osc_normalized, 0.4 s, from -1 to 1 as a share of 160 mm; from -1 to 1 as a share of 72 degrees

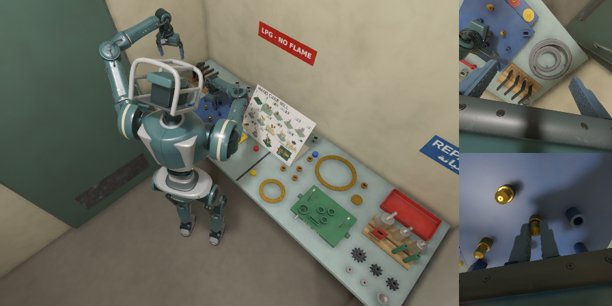R 545 13 918, 0 0 -100, 97 -24 0, 15. L 503 220 1286, 0 0 -100, 0 100 0, 110. Base. Camera -579 -440 2153, 53 17 -83, 28 -96 -2

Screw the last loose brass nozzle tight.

[-0.002, 0.006, -0.001, -0.001, -0.004, -0.704, 0.82, 0.000, 0.000, 0.000, 0.000, 0.000, 0.000, -1.00, 0.000, 0.000, 0.000]
